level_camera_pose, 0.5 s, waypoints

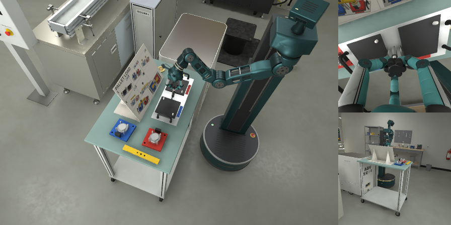R 87 1100 924, 0 100 0, 91 0 42, 17, tips 0 -17 151, 14 8 150, -14 8 151. Base. Camera 2128, 4 83 55, 100 -5 0
R522775481500600500591500542017t500500500i500500500m500500500 B500500500

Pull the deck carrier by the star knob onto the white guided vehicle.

R523772481500600500590500544002t500522488i476486483m525486483
